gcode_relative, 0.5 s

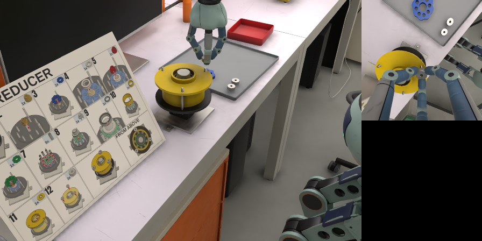R 423 117 166, 1 0 -100, -100 -2 -1, 18, tips 0 -17 146, 14 7 145, -15 9 147. Base. Camera -3 917 657, 42 -67 -61, -85 -53 0

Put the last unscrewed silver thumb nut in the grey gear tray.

G91 G1 X8.7 Y-61.1 Z-18.5 A0.2 B-0.1 C-55.9 S2.9
M100 (index) -0.9 1.8 0.7
